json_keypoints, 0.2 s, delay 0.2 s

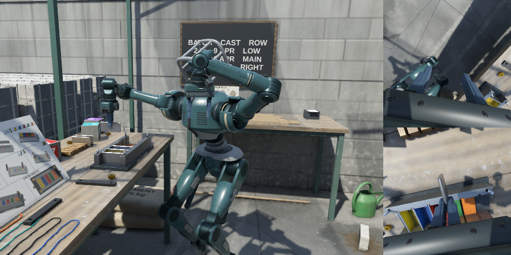R 432 -308 160, 0 -1 -100, -85 -53 1, 5. L 401 267 277, -1 0 -100, 79 -62 0, 64. Base. Camera 1289 1005 475, -74 -64 -21, -66 75 2
{"right": {"points": [431.4, -306.1, 279.7, 442.5, -301.0, 159.7, 420.9, -314.5, 159.8]}, "left": {"points": [402.1, 267.5, 397.5, 434.4, 241.1, 277.4, 368.6, 293.0, 277.6]}, "base": [0.0, 0.0, 0.000]}

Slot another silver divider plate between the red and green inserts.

{"right": {"points": [398.1, -224.7, 264.0, 406.8, -220.4, 144.0, 389.4, -231.3, 144.1]}, "left": {"points": [402.2, 267.5, 397.3, 434.5, 241.0, 277.3, 368.7, 292.9, 277.4]}, "base": [0.0, 0.1, 0.000]}
